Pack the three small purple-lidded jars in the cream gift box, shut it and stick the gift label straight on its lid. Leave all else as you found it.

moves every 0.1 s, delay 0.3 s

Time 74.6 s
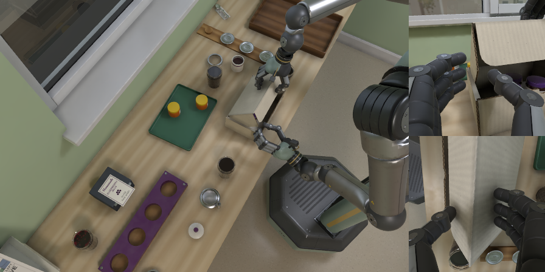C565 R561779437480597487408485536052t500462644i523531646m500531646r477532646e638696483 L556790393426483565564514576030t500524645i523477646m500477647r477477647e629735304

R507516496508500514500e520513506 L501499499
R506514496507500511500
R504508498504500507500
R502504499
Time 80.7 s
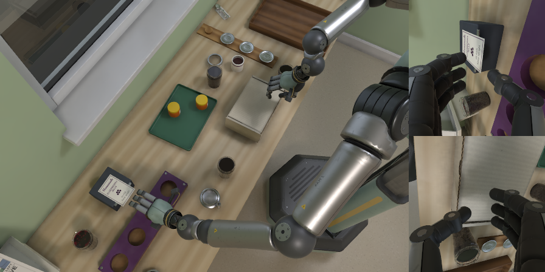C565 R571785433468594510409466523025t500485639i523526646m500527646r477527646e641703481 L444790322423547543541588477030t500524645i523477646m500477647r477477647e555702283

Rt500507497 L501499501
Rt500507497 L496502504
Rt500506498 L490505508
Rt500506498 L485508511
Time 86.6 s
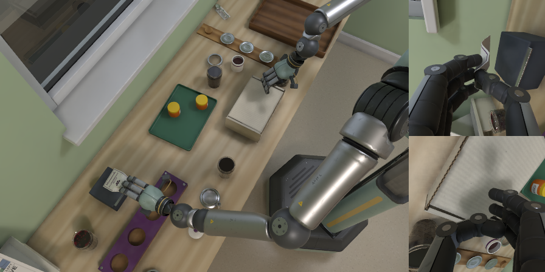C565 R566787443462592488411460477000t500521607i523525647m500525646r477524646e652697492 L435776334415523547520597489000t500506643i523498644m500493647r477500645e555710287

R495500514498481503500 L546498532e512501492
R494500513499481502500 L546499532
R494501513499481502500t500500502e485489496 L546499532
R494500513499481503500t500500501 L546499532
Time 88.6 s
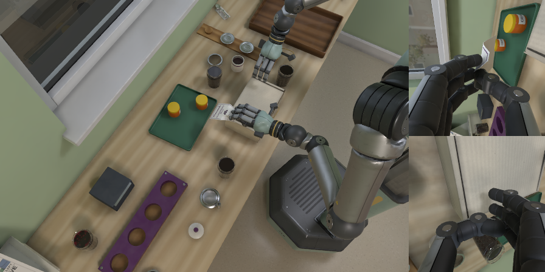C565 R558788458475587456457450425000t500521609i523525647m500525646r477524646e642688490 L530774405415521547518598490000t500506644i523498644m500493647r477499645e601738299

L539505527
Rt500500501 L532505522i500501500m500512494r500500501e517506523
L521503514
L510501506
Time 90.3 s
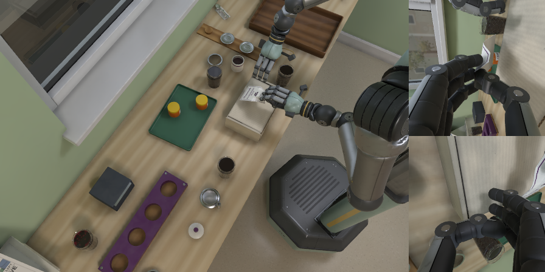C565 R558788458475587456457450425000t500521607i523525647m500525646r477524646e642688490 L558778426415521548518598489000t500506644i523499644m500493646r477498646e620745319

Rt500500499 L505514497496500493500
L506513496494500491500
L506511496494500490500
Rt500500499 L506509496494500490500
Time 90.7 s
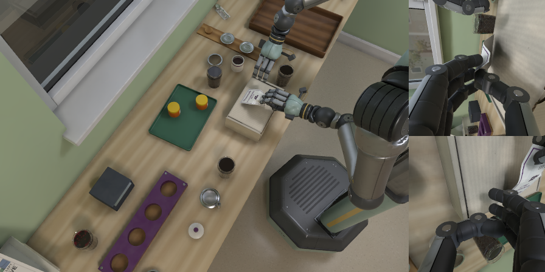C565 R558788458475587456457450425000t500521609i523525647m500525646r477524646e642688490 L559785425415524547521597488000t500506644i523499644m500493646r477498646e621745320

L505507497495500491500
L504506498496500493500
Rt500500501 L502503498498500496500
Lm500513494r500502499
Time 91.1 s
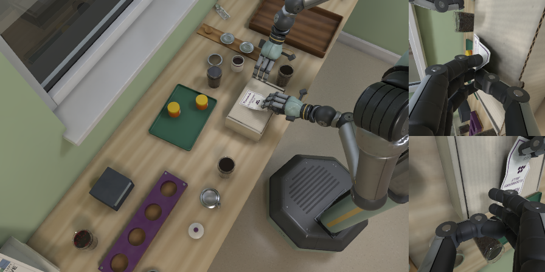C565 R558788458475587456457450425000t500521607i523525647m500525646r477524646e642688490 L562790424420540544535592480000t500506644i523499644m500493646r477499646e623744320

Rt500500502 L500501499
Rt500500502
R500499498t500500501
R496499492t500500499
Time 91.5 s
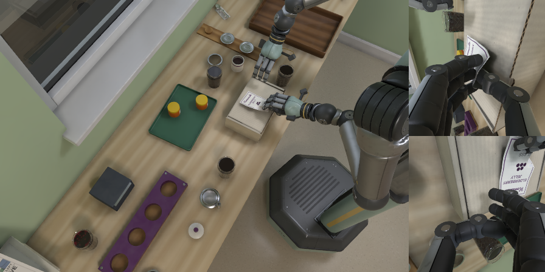C565 R558788458475587456457450425000t500521607i523525647m500525646r477524646e642688490 L563792423423547543541588477000t500506644i523499644m500493646r477497647e624744320

R492500484
R488501478
R486501474t500500499
R485502473
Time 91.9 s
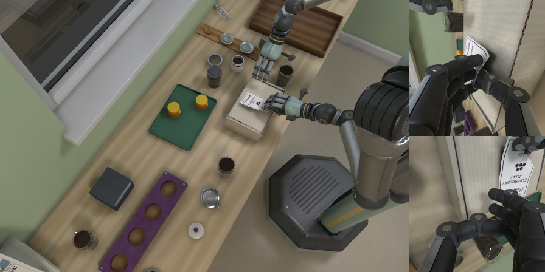C565 R557788457475586456457450425000t500521609i523525647m500525646r477524646e641688489 L563792424423547543541588477000t500506644i523499644m500493646r477498646e624744320

R486503475
R489506479t500500501
R492508483
R496511490t500500502
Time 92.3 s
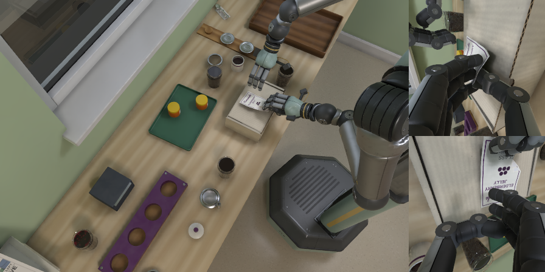C565 R551789446476587456457450425000t500521607i523525647m500525646r477524646e635690484 L563792423423547543541588477000t500506644i523499644m500493646r477498646e624744320

R499512496t500500502 L500500499
R500512499t500500501
R500511500t500500498
R501510499t500499499
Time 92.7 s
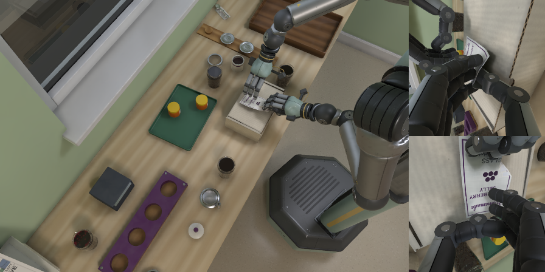C565 R548793439476587456457450425000t500521608i523525647m500525646r477524646e631694478 L563792423423547543541588477000t500506644i523499644m500493646r477498646e624744320

R501509499
Rt500500499
R502506498
Lt500495498m500512495
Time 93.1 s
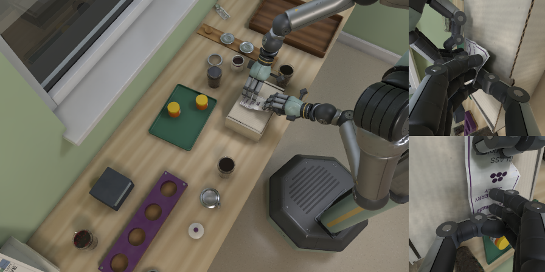C565 R547797439475586456457449425000t500521608i523526646m500525646r477524646e630696475 L563792423423547543541588477000t500506644i523499644m500493646r477498646e624744320

Rt500500501
hold
R503499499t500500502i500497500
R503495499t500500501 Lr500498501
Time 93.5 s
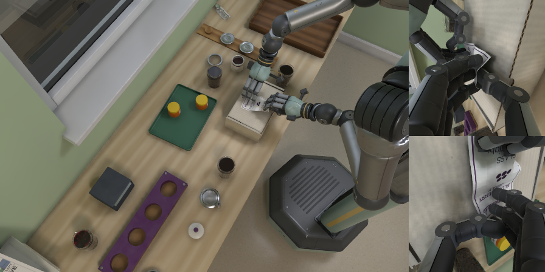C565 R547798439475586455457449425000t500521607i523529647m500525646r477524646e630697474 L563792423423547543541588477000t500506644i523499644m500492646r477500646e624744320

R504490501t500500498
R505488506t500499499e504489510 Lm500513494r500499500
R508490513
R512494519t500500499 Lr500502499
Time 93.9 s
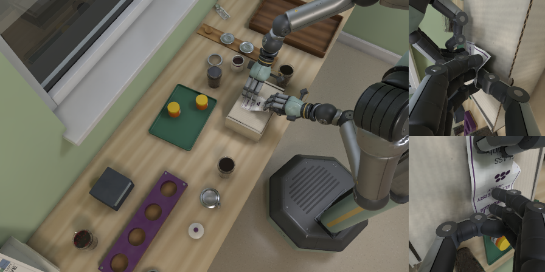C565 R547797439475586456457449425000t500521608i523528647m500525646r477524646e630696475 L563792423423547543541588477000t500506644i523499644m500492646r477499646e624744320

R515497523
R515499524
R513501521t500500501
R511504516t500500501
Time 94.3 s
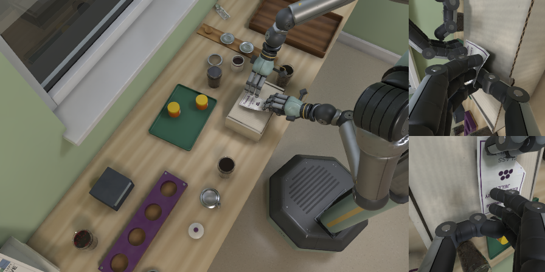C565 R550794444475587456457450425000t500520607i523526647m500525646r477524646e634693481 L563792423423547543541588477000t500507644i523499644m500493646r477498646e624744320

R507507509t500500501
R504509505t500500501
R502509502t500501502
R501507501t500501501
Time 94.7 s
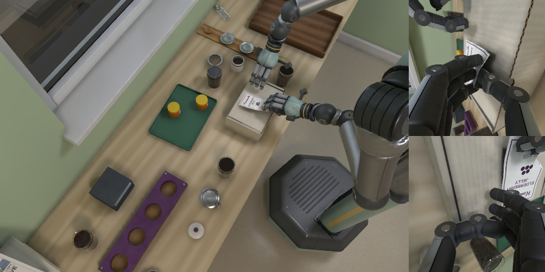C565 R556794454475587456457450425000t500521607i523526647m500525646r477524646e638692485 L563792423423547543541588477000t500507644i523499644m500493646r477499646e624744320

R501503500t500500498 Lr500501500
Rt500499499
hold
Rt500499499
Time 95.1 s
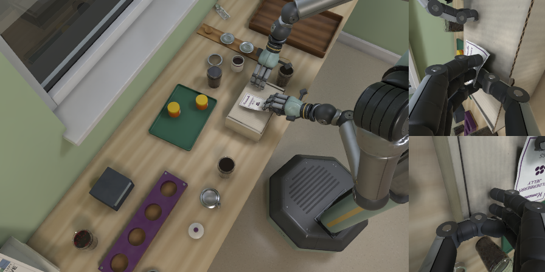C565 R557798455475586456457450425000t500521609i523526647m500525646r477525646e638694484 L563792423423547543541588477000t500507644i523499644m500493646r477499646e624744320

Rt500500499r500498501
Rr500497500 L500496499500502500500
L500493499500503500500
Rt500500501r500497500 L499495500500506500500
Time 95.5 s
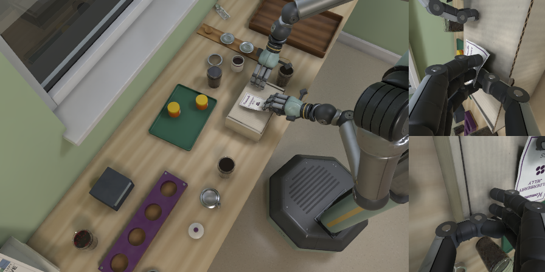C565 R557798456475586456458450425000t500521607i523526647m500525646r477525646e639694484 L563792423423547543541588477000t500507644i523499644m500493646r477499646e624744320

L499499500500509500500
Rt500500502 L499503500500507500500
Rt500500501 L500505500
Rt500500499 L500504500
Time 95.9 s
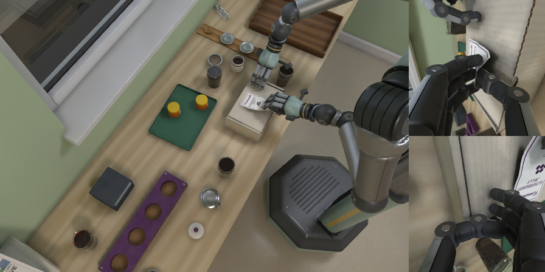C565 R557798456475586456458450425000t500521607i523526647m500525646r477525647e639694484 L563790423425547547540588475000t500507644i523499644m500493646r477499646e622744317

hold
hold
hold
R500494497r500497500
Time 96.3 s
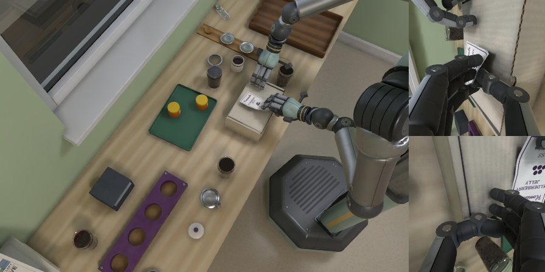C565 R557798456475586456458450425000t500521608i523526647m500525646r477524647e639694484 L562792424428547551538588472000t500506644i523498644m500493646r477499646e618743314

R498487494
R493482489t500500501
R490481484 Li500501500m500513494r500499500
R488485478t500500501
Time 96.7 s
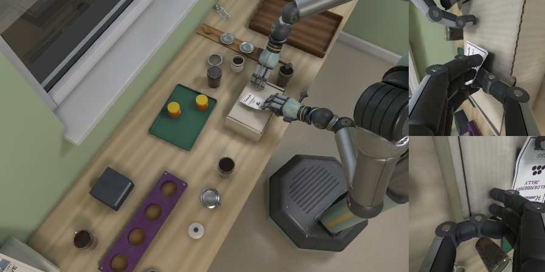C565 R557797455475586456457450425000t500521606i523526647m500525646r477523647e639694485 L562792424428547551538588472000t500506644i523498644m500493646r477499646e618743314

R486490475t500500502
R486497476t500501502
R488502479t500501501
R493507486t500500498e489503488
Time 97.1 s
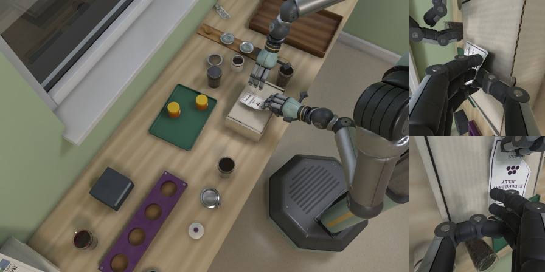C565 R553790449475587456457450425000t500521608i523526647m500525646r477522647e637691484 L562792424428547551538588472000t500506644i523498644m500493646r477499646e618743314

R497511491t500499499
R501513495 Li500502499
R503512497t500499499
R503509498t500500499
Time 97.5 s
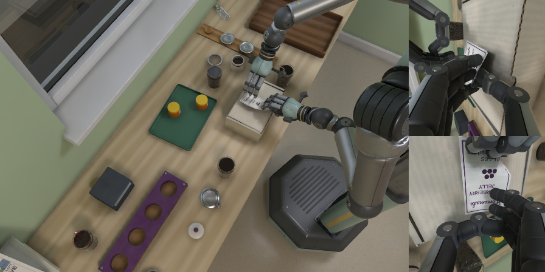C565 R547791440476587456457450425000t500522608i523526647m500525646r477522647e631692479 L562792424428547551538588472000t500506644i523498644m500493646r477499646e618743314

R502507498
R502504498t500501500
Rt500500501
hold
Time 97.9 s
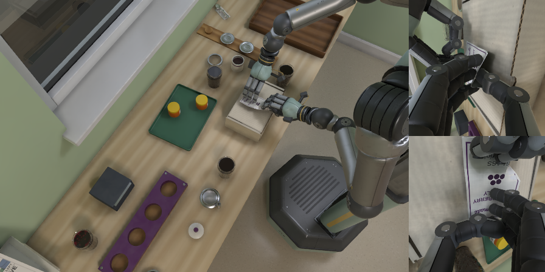C565 R548796439475587456457450425000t500521607i523526647m500525646r477522647e631695476 L562792424428547551538588472000t500506644i523499644m500493646r477499646e618743314

Rt500500502
Rt500500501
R501499499t500500499
R501495500 Li500503498r500499501
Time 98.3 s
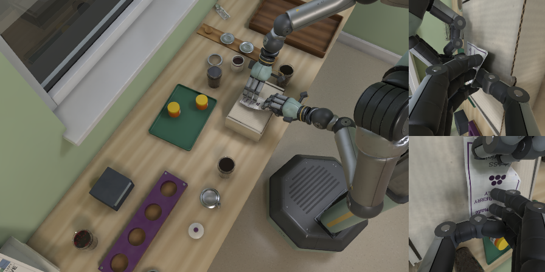C565 R548797439475586456457449425000t500521607i523527646m500525646r477522647e631695476 L562792424428547551538588472000t500506644i523499644m500493646r477499646e618743314

R500492500 L500499499
R500491500 L501498500
R501494501 L502497501500498500500
R501496501 L503497503500496500500
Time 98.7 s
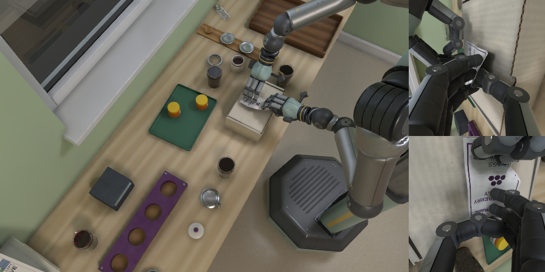C565 R548796439476586456457450425000t500521607i523526647m500525646r477522647e631695477 L562792424428547551538588472000t500506644i523499644m500493646r477498646e618743314

Rt500500501 L503499503500495500500i500499502
R501500500 L503500503500495500500
R502503500t500500502 L502502501
R502504499 L501503500
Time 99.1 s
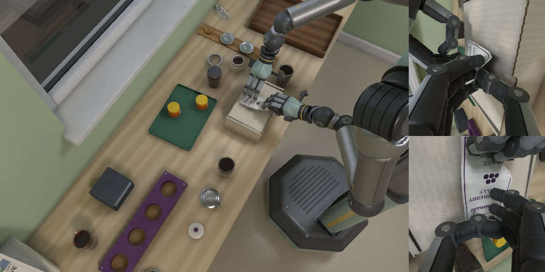C565 R548794439475587456457450425000t500521607i523526647m500525646r477522647e631694478 L563791424427547549539588473000t500506644i523501643m500493646r477498647e620744316

R502505498 Li500500499r500501499
R501506497t500500499
R501506498
R501504499
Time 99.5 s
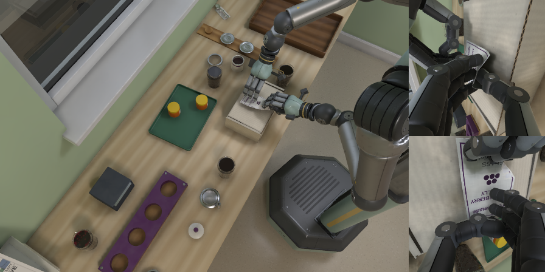C565 R548795439475587456457450425000t500521608i523526647m500525646r477522647e631694477 L563792425425547546540588475000t500506644i523499645m500493646r477497647e623744319

Rt500500499
Ri500499500
Ri500499500
Rt500500501
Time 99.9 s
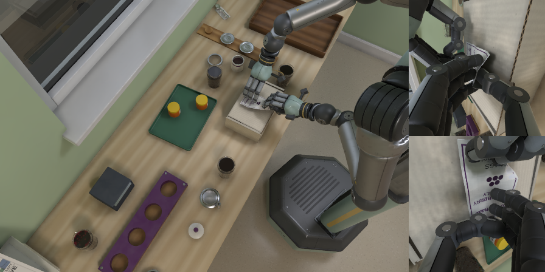C565 R548796439475586456457450425000t500521607i523527647m500525646r477522647e631695476 L563792425425547546540588475000t500506644i523499644m500493646r477498646e623744319

hold
R501501498t500500502 L500500499
R502501498501501500500t500500501i500499500 L500500499500501500500
R502500498501502500500t500500499 L499500498500502500500
R502500498501503500500 L499500497500503500500
R501501498501503500500 L499500497500503500500
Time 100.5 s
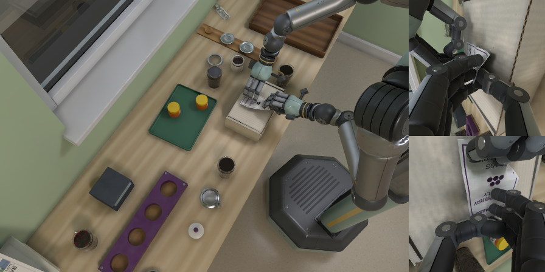C565 R548796439475586456457449425000t500521608i523528646m500525646r477522647e631696476 L563792425425547546540588475000t500506644i523499644m500493646r477498646e623744319

R501501499500502500500 L499501497500503500500
R501501499500501500500
Ri500499500
Rt500500501
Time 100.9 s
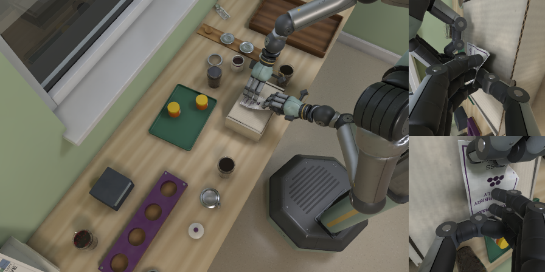C565 R548796439474586457454450427000t500521607i523528646m500525646r477522647e632696477 L563792424426547548539588474000t500506644i523499644m500493646r477498646e621744316

hold
Rt500500501 Lt500495498i500501500m500510496
R500501499t500500502 L500500499t500498500m500503499
R500502499t500500501 L500499499t500501500i500499500m500499500r500499500
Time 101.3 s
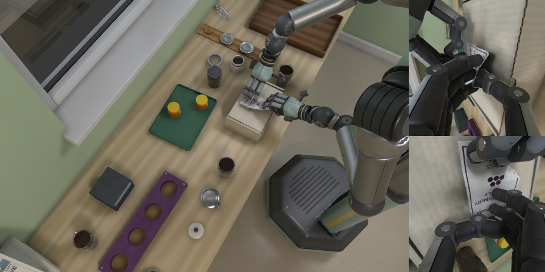C565 R548797439473586457454449427000t500521607i523529646m500525646r477522647e632696478 L563792424427547550538588473000t500506644i523499644m500493646r477498646e620744315

R501502499t500500498 L500498499
R501503499t500500499i500499500 L500497500t500502500i500498500r500498500
R501505499 L501497500m500500499
R501506499t500500499 L501497500t500505500i500496500m500497499r500495500
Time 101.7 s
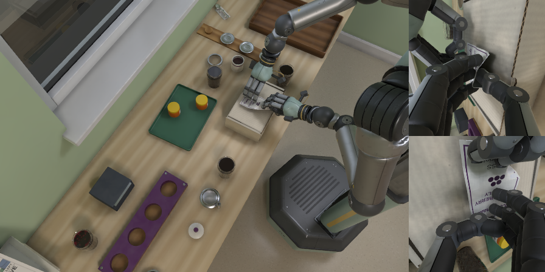C565 R548797439473586457454449427000t500521609i523529646m500525646r477522647e632696477 L562791424427547549538588473000t500506644i523498644m500491647r477498646e620744315

R502506499 Lt500510501i500492501m500493500r500490501
R502507499 Lt500513500i500490501m500491500r500488500
Rt500500501 Lt500514501i500491502m500495501r500491501
Rr500497500 Lt500513501
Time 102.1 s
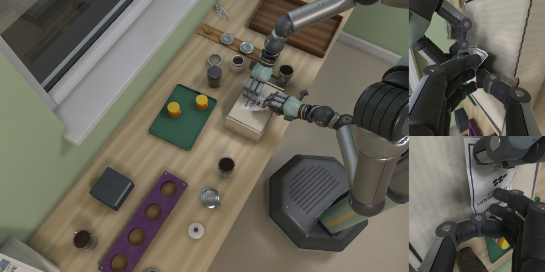C565 R548798439473586457454449427000t500521607i523530646m500525646r477523647e632697477 L562790424427547550538588473001t500508644i523495644m500490646r477495646e620744315

Rt500500502r500495499 Lt500510502i500496501
Ri500498500r500497500 Lt500500501m500501500r500499500
Lt500496501
Rt500500498r500498500
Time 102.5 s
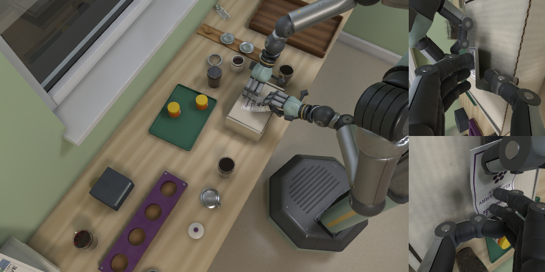C565 R548798439472586457454449427000t500521607i523530646m500525646r477526647e632698477 L563790424427547550538588473020t500521644i523486646m500483647r477485647e620744315

Rt500499499 Lt500497500
R502501498m500499500
R502495498t500500499m500498501
R502490498501500499500m500497501
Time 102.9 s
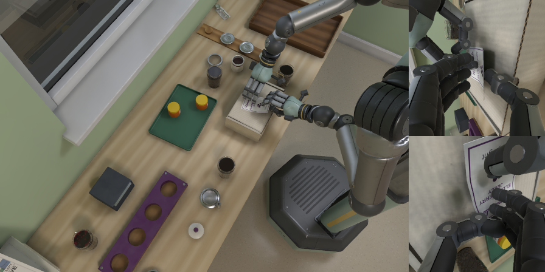C565 R548798439472586457454449427000t500521607i523529646m500525646r477526647e633698477 L562790424427547550538588473017t500519645i523484646m500484647r477484647e620744315

R501487499m500499500
R501489498t500500501m500500499 L501499498501501500500
R501493496t500500501m500501499 L501499497500503500500
R501497493t500500501 L499500495500506500500
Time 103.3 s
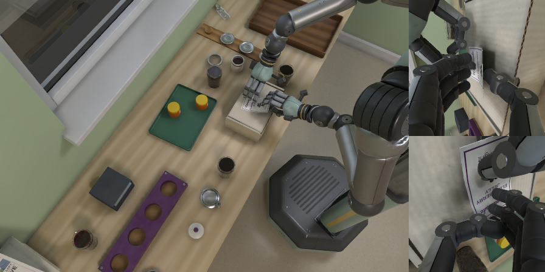C565 R548796438473586458454450427000t500521606i523529646m500523647r477524647e633697478 L562790424427547550539588473016t500518645i523484646m500484647r477484647e620744315

R501499491t500500501m500501500 L497500494500508500500e477496481
R501499491t500500502 L497499492500508500500
R501499492t500500501 L497499493501508500500
R501499495t500500498 L499499495500506500500
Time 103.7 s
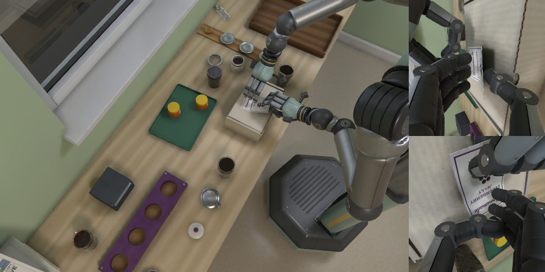C565 R548794437473587458454450427000t500521608i523529646m500524646r477524647e633695479 L562790423430547554537588471016t500518645i523484646m500484647r477484647e617743311

Rt500499499 L501500498500503500500
hold
Rt500500499 L501499500
Rt500501500
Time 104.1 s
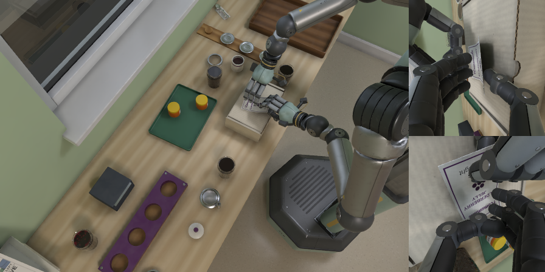C565 R548794434473587458454450427000t500521607i523529646m500524646r477524647e633696478 L561790420436547561534588467016t500518645i523484646m500484647r477484647e608740304

R503498505
R506497513501499501500t500501501e504493508
R509495521501497502500t500501501 L502500502500497500500
R511495525501497502500t500500502 L502500504501493499500
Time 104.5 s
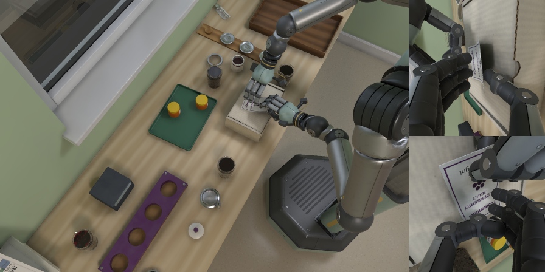C565 R548794434473587458454450427000t500521607i523529646m500524646r477524647e633696478 L561790420436547561534588468016t500518645i523484646m500484647r477484647e608740303

R514497528501498502500t500500502 L502500506503489498500
R516500527501498503500 L503501506503486498500
R515504523t500500499 L504500506503486498500
R513507518501499502500t500500498 L504500505503488499500
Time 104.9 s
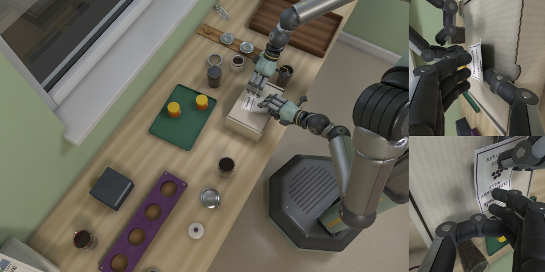C565 R552792444472587458457450425000t500521609i523529646m500524646r477524647e636693483 L561791421433547557537588471016t500518645i523484646m500484647r477484647e611741306

R509509511 L502500503502492499500
R506510505
R504510502
R502509501
